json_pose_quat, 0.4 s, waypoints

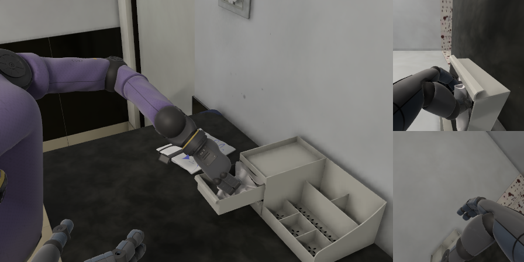R 511 -77 1064, 10 99 -6, 99 -10 10, 83, tips 17 -11 104, 26 92 107, 7 92 107. L 592 357 837, 54 46 -71, -65 76 -1, 3, tips 26 -30 105, 26 -49 105, 7 -49 105. Camera 728 -387 1435, -25 82 -52, 96 29 1
{"right": {"position": [0.511, -0.077, 1.064], "rotation": [0.434, -0.516, -0.512, -0.532], "gripper": 0.083, "thumb": [0.017, -0.011, 0.104], "index": [0.026, 0.092, 0.107], "middle": [0.007, 0.092, 0.107]}, "left": {"position": [0.592, 0.357, 0.837], "rotation": [0.360, -0.323, 0.865, 0.131], "gripper": 0.003, "thumb": [0.026, -0.030, 0.105], "index": [0.026, -0.049, 0.105], "middle": [0.007, -0.049, 0.105]}}

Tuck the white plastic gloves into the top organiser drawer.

{"right": {"rotation": [0.433, -0.516, -0.513, -0.533]}, "left": {"position": [0.588, 0.343, 0.836], "rotation": [0.368, -0.261, 0.886, 0.105], "gripper": 0.000, "thumb": [0.025, -0.055, 0.094], "index": [0.026, -0.037, 0.099], "middle": [0.007, -0.035, 0.097]}}
